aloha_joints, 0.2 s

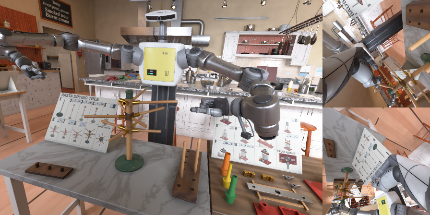R joints 60 91 -67 66 148 -109 104, 488 -550 381, 6 99 -14, -50 -9 -86, 0, tips 17 40 134, 20 53 135, 7 47 74, -11 45 66. L joints 50 60 -66 64 -25 108 -28, 549 259 306, 1 -99 -12, 99 0 13, 13, tips 15 -30 134, 17 -72 135, 7 -47 80, -11 -44 72. Torso joints 794. Base. Camera 1145 251 471, -94 -20 -27, -23 97 6
[0.874, 1.054, -1.148, 1.118, -0.436, 1.888, -0.492, 0.12, 0.015, -0.030, 0.134, 0.017, -0.072, 0.135, 0.007, -0.047, 0.080, -0.011, -0.044, 0.072, 1.043, 1.596, -1.174, 1.146, 2.576, -1.908, 1.810, 0.00, 0.017, 0.040, 0.134, 0.020, 0.053, 0.135, 0.007, 0.047, 0.074, -0.011, 0.045, 0.066, 0.794, 0.000, 0.000, 0.000]

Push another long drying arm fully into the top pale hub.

[0.738, 1.047, -1.114, 1.071, -0.342, 1.794, -0.530, 0.12, 0.015, -0.030, 0.134, 0.016, -0.072, 0.135, 0.007, -0.047, 0.079, -0.011, -0.043, 0.071, 1.042, 1.594, -1.175, 1.145, 2.576, -1.908, 1.809, 0.00, 0.018, 0.043, 0.133, 0.019, 0.056, 0.135, 0.007, 0.047, 0.074, -0.011, 0.045, 0.066, 0.794, 0.000, 0.000, 0.000]
